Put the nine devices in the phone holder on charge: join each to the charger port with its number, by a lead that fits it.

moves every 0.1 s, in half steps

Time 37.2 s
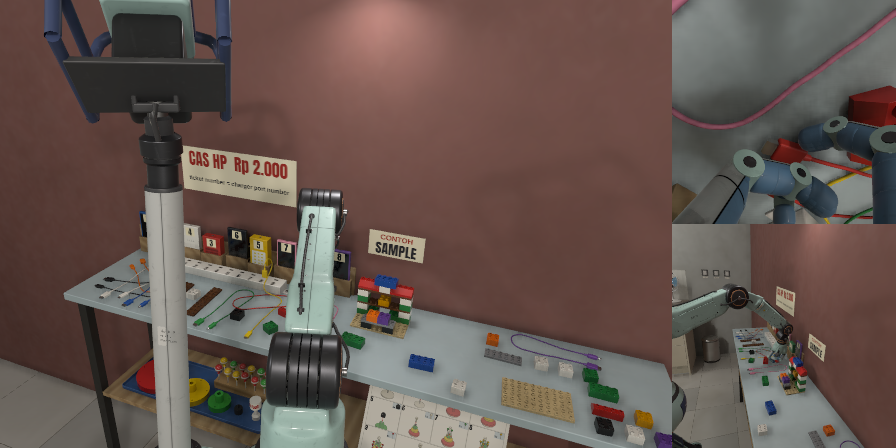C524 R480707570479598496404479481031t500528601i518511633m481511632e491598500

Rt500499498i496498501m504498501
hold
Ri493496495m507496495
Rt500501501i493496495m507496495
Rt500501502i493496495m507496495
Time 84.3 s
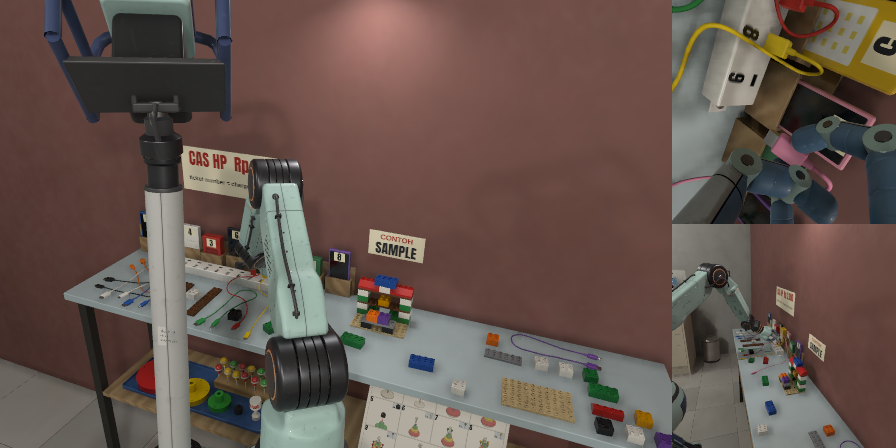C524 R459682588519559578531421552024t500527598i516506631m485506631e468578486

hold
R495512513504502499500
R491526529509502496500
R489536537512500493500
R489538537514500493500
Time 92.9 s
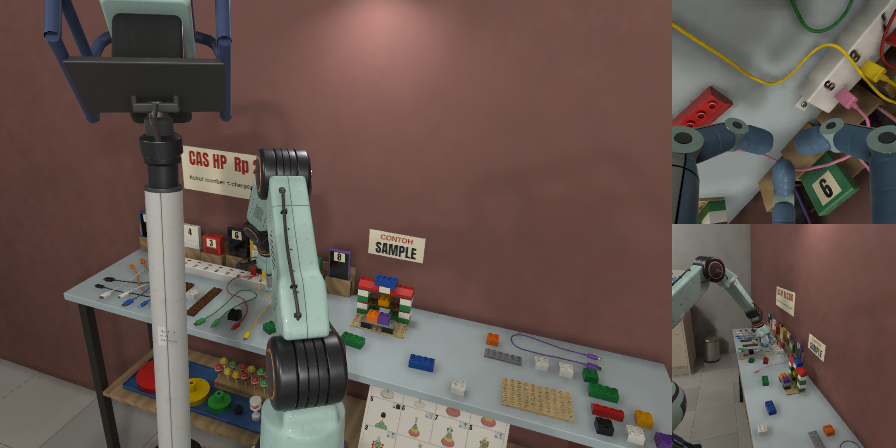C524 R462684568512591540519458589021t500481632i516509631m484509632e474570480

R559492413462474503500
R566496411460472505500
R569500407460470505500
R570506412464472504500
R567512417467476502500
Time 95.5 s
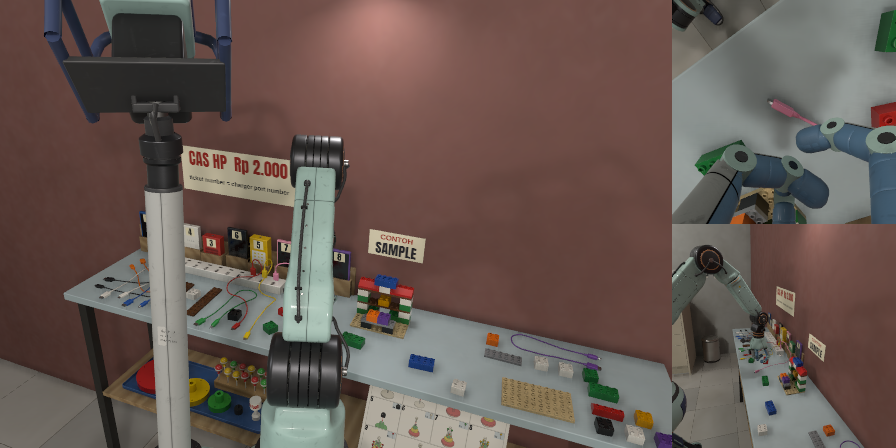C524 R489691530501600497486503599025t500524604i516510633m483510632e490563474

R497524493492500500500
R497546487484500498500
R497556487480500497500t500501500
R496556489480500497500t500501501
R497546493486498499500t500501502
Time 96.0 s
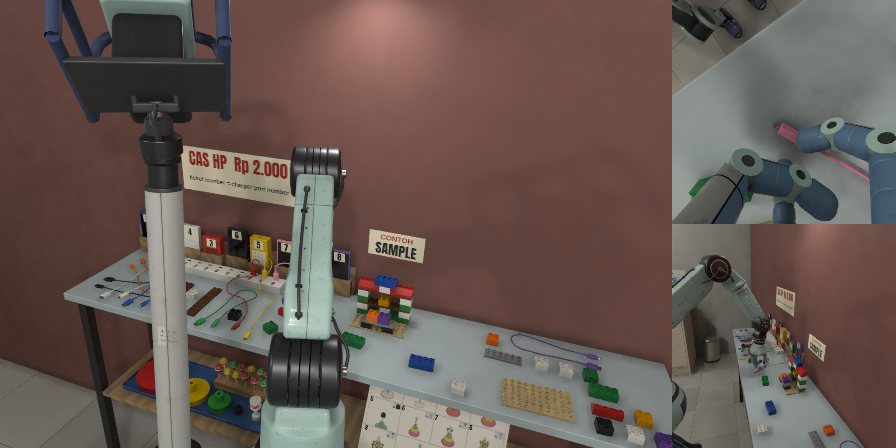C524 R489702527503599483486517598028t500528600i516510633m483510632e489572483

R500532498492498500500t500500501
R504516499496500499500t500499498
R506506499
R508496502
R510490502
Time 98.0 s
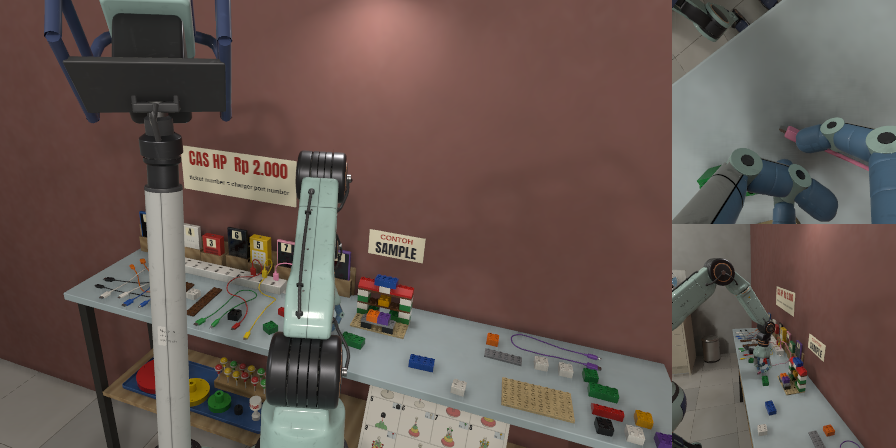C524 R495702528503598479485521597028t500527600i516510633m483510632e492573485

R493486504506500501500t500464530i500500499m500499500
R488472507512500503500t500459529i501500500m499500500
R484466507516500502500t500468518i501501500m499501500
R484466508516500502500t500481506
R484466508516500504500t500491502
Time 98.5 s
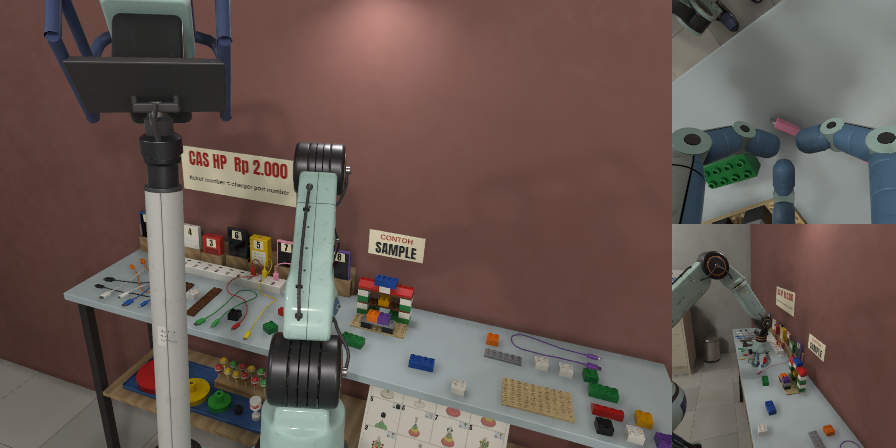C524 R492695530502599490485510598019t500486631i516510633m484509633e491567479

R486470509514500503500
R492480506
R498494501502500500500
hold
hold
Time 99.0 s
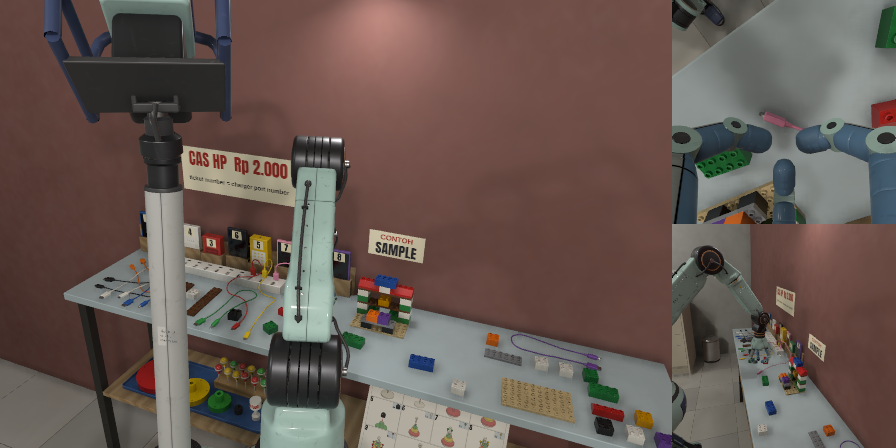C524 R490691531500600496485504599022t500481632i516510633m484510633e490563475

hold
Rt500506506
Rt500508503
Rt500515494
Rt500516492
Rt500516491
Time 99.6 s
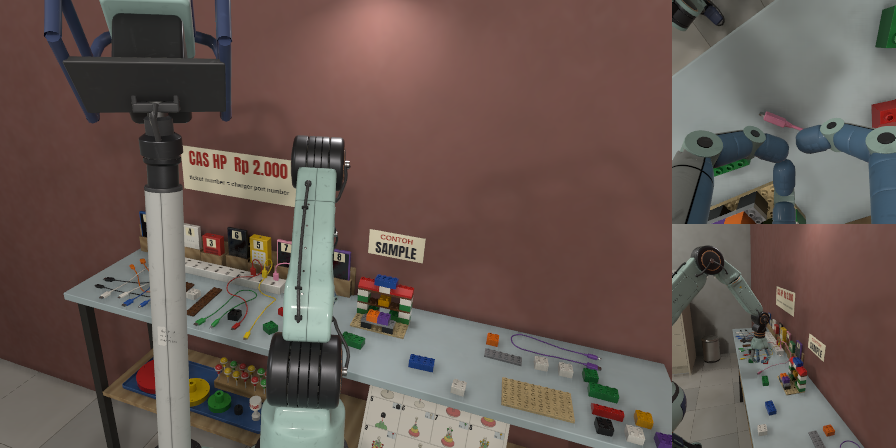C524 R490691531500600496485504599011t500497629i516510633m484510633e490563475

Rt500514490
Rt500514489
Rt500513488
Rt500512487
Rt500511487
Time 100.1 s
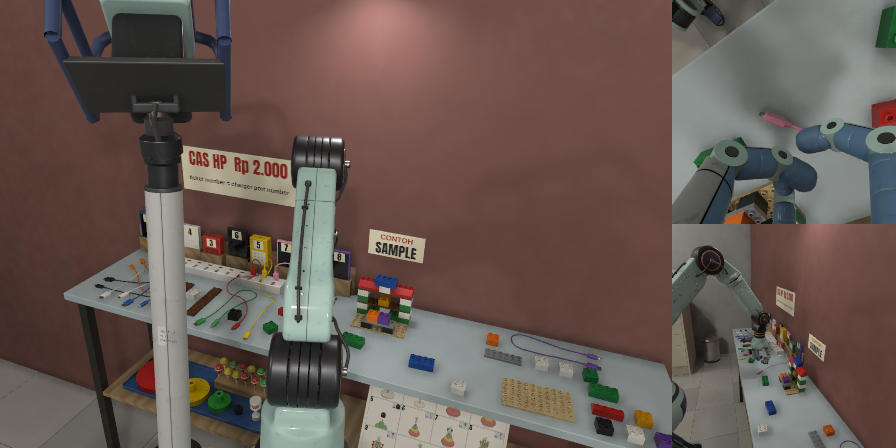C524 R490691531500600496485504599021t500518612i516510633m484510633e490563475

Rt500510487
Rt500508490
R500504498
R508524494494494499500
R513546489486490497500
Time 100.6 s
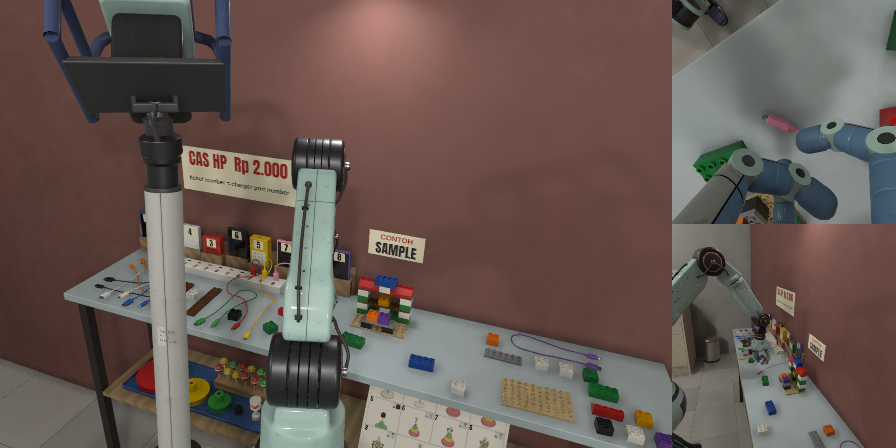C524 R491694530501600493482507598027t500527601i516510633m484510633e490565476

R515556489481488495500
R512554491481486495500t500501501
R506544493486490497500
R501532496492494498500t500501502
R497518497t500500501
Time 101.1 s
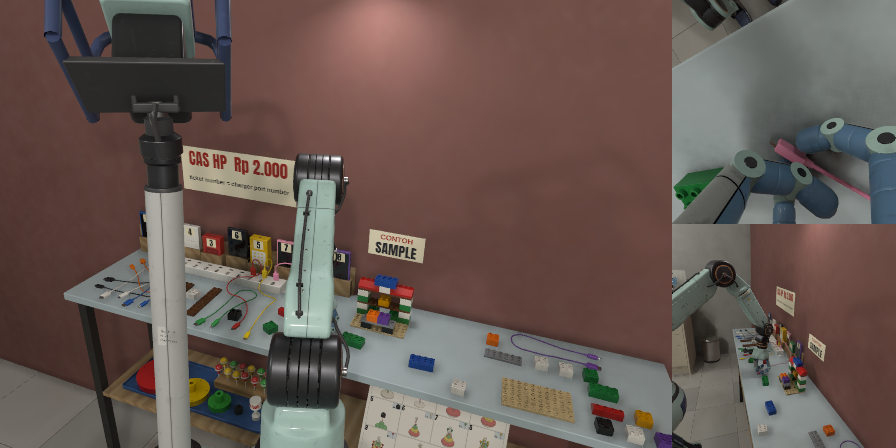C524 R493706528505598480474520594028t500528602i516510633m484510633e490575486

R494506499t500499498
R490494498
R487490495
R485490494t500500499
R482494496
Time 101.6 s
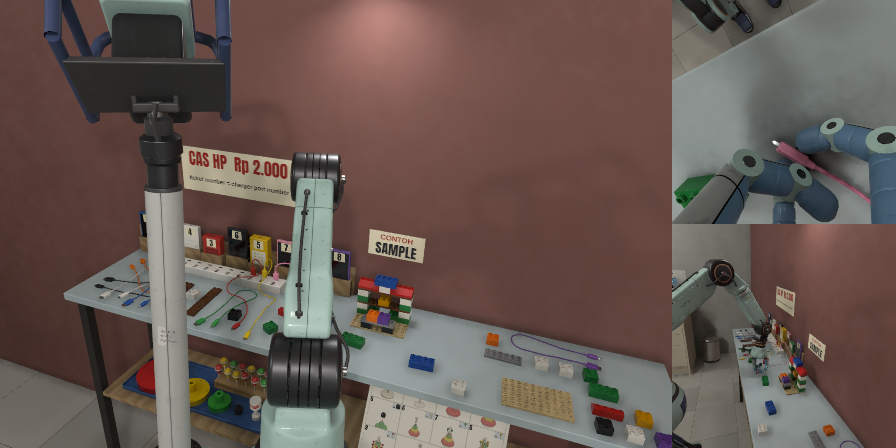C524 R490704527505598481474520595027t500528599i516510633m484510633e489574485

R482500496
R482504496t500500501
Rt500500502
R496500499
R500488500
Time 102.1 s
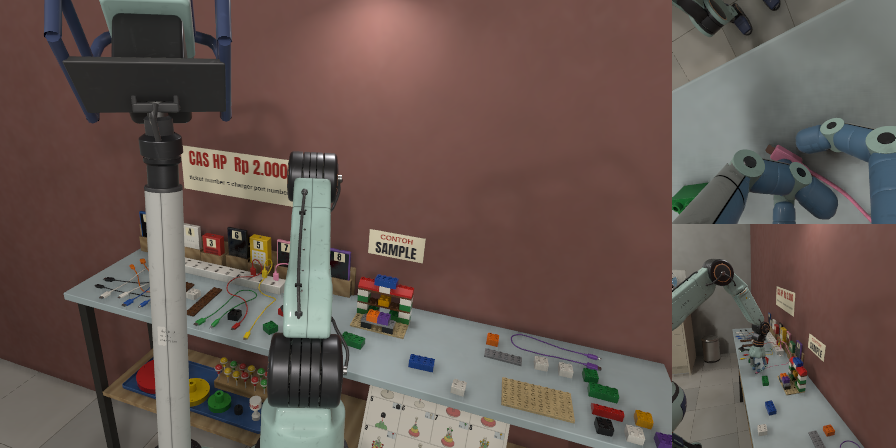C524 R487704526505598481474520595027t500528601i516510633m484510632e487574485

R500478500t500500498
R500484500
hold
R500500500
hold
R500498500t500490513i497498500m503498500
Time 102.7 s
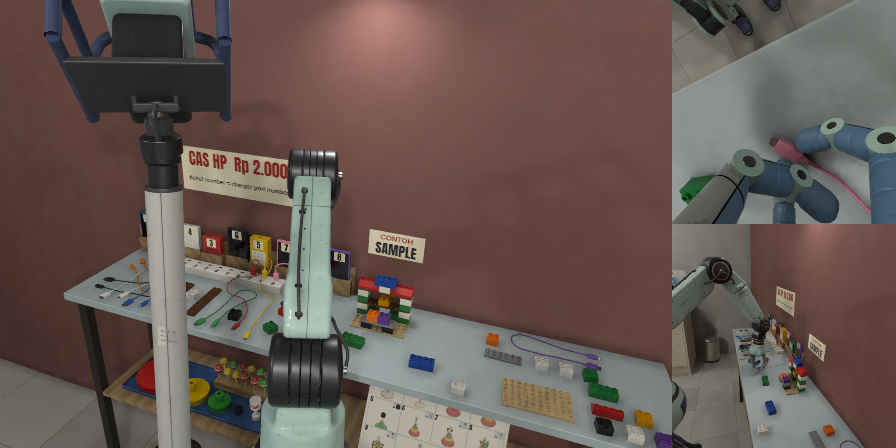C524 R487702526505598481474520595027t500528599i516510633m484510632e487572484

R504486507506500501500t500464530i501500500m499500500
R509472512512500503500t500460529i501500500m499500500
R511466513514500503500t500467520
R511466513516500504500t500480508
R511466515516500504500
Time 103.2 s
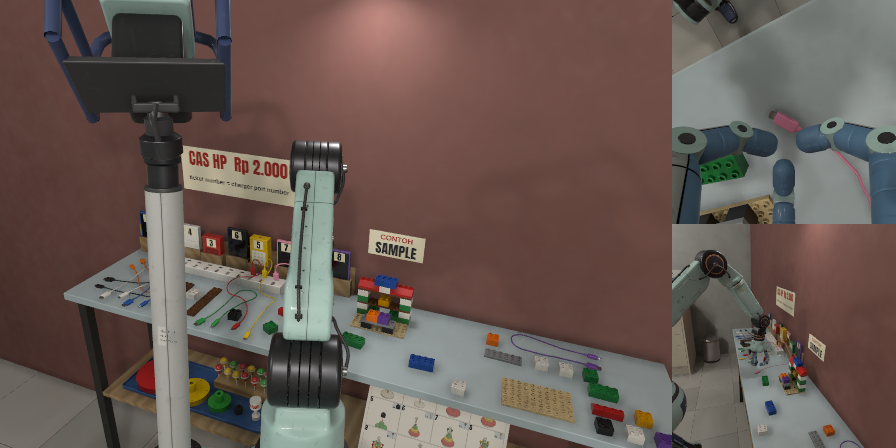C524 R490694530502600492474508596020t500484632i517510633m483509633e489566478

R511468513514500503500
R506480508
hold
R500500502
hold
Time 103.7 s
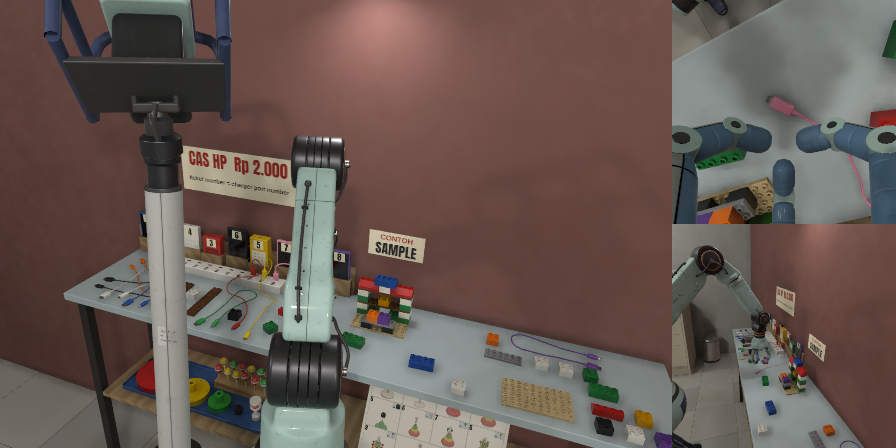C524 R491691531501600497474504596022t500481633i517510633m483509633e490563475

hold
hold
R499518494502498500500
R497536487
R497542487500498500500
R498542491500496500500
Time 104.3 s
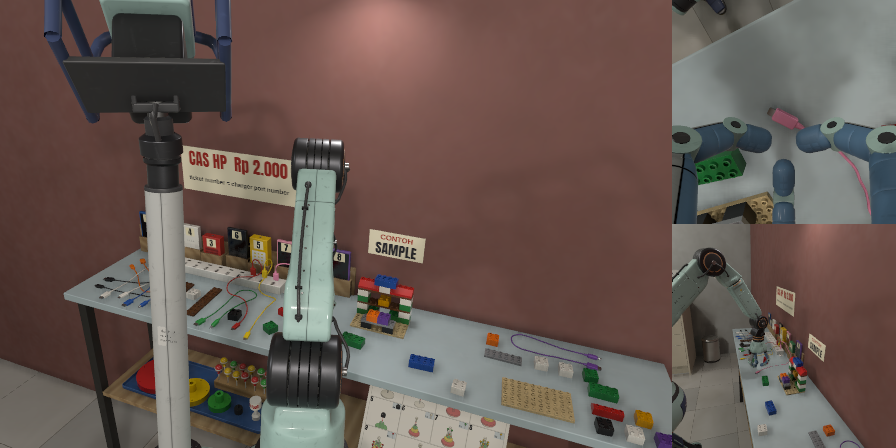C524 R490697529501600497473503596022t500481633i517510633m483509633e490565477

R499536494
R499530496
R499524498
R500518500
R500508500
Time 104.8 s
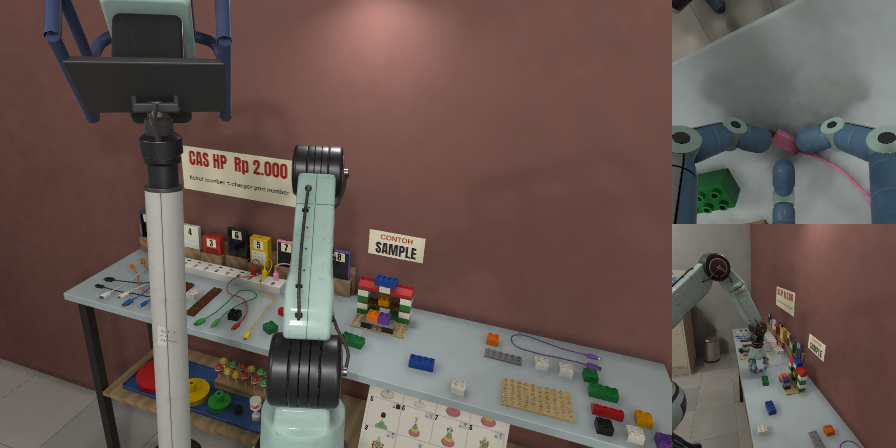C524 R490704528501600497471503596022t500481633i517510633m483509633e490569481

hold
hold
hold
R500506500500498500500
R502510500500494500500
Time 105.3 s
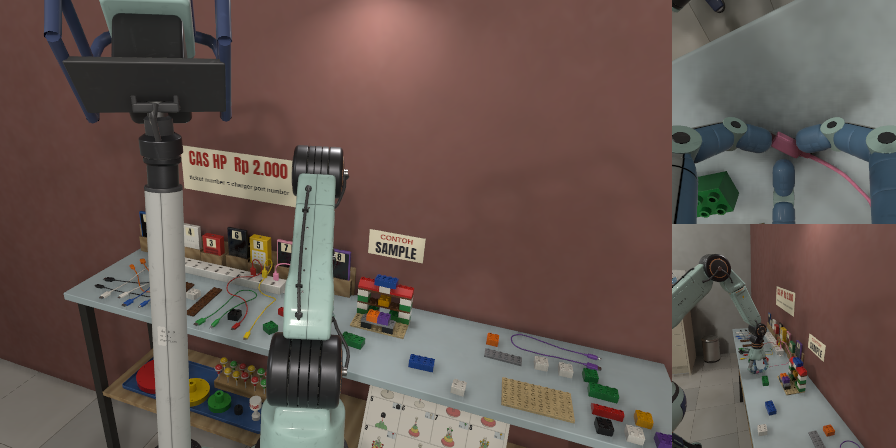C524 R490706528501600497470503595022t500481633i517510633m483509633e490570482

R501512502
R500510502
R500506500
hold
hold
R500502500
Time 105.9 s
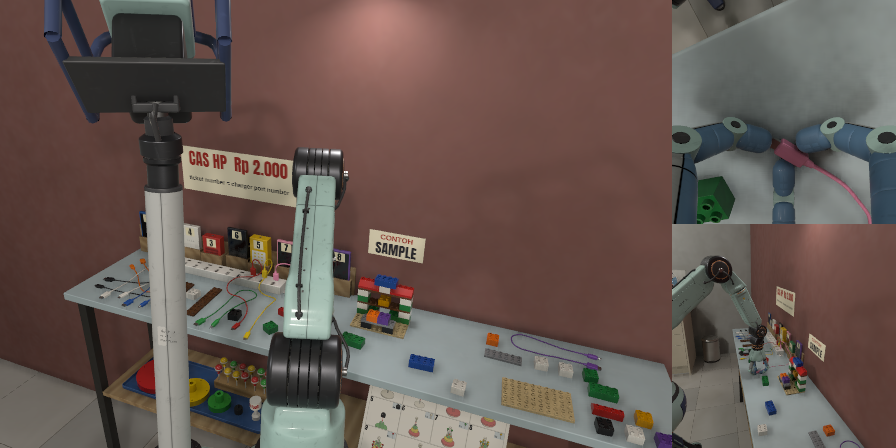C524 R490707528501600497469503595022t500481632i517509632m483509632e490571483

R500504500
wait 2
R500494500
R500486500
R500486500
hold
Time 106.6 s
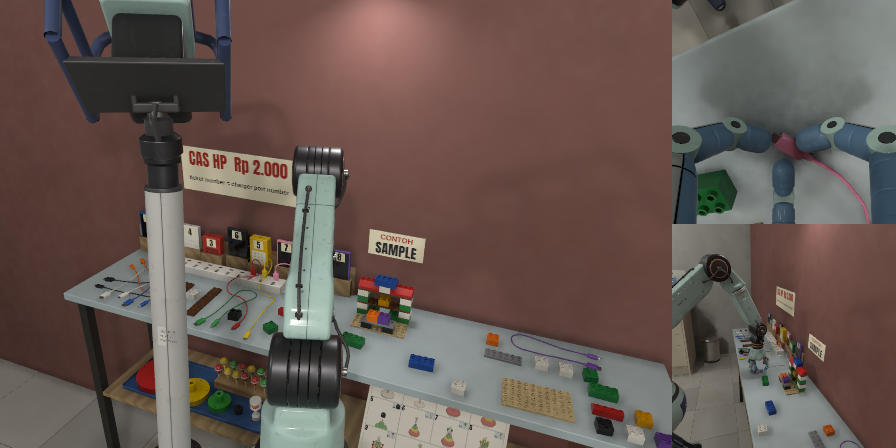C524 R490705528501600497469503595022t500481632i517509633m483509632e490570482

hold
hold
R499500504500506500500
R499500506500512500500
R499504506
R500506502
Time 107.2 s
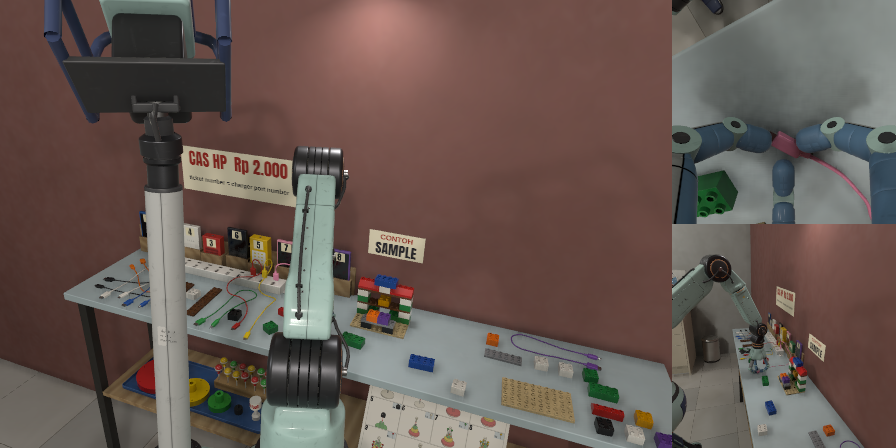C524 R490705529501600497474503596022t500481632i517509633m483509632e490571482

R500510500
R500510500
hold
Rt500500501
hold
hold
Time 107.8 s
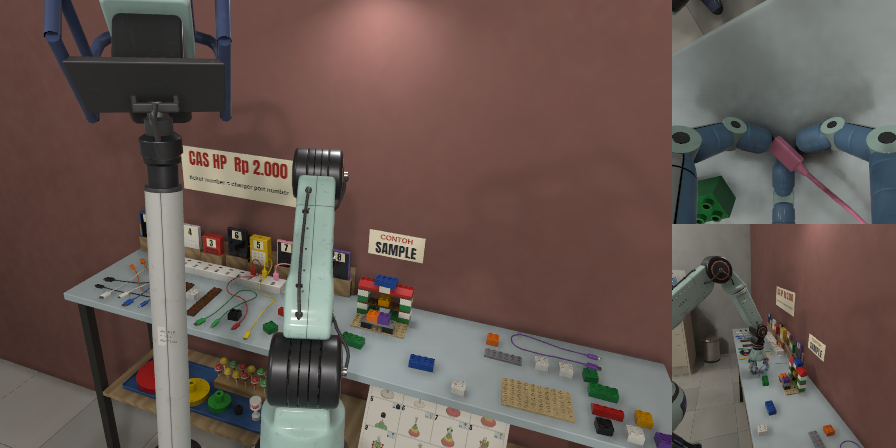C524 R490707529501600497474503596022t500481632i517509633m483509632e490571483

R500502500511500505500
R500500500521500507500
R500498500525500508500t500500501
R500498500523500505500
R500498500516500504500
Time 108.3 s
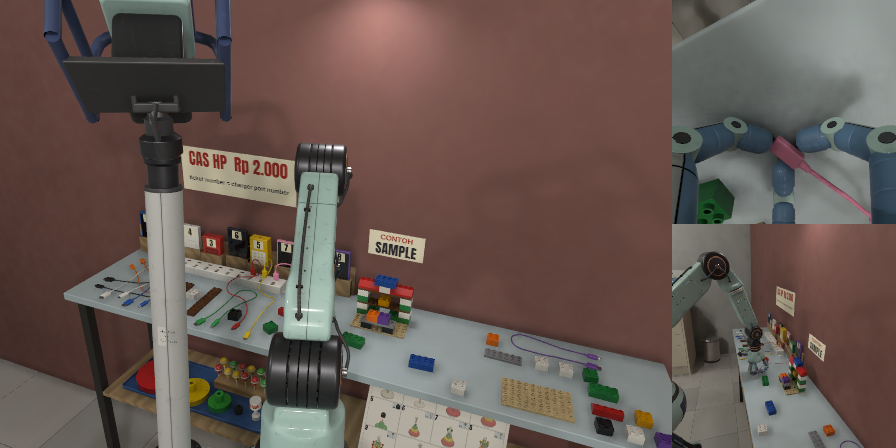C524 R490706530496599514474486596022t500481632i517509633m483509632e492568479

R500500500t500500501
Rt500500501
hold
Ri495497501m505497501
Rt500500501
Ri491495494m509495494
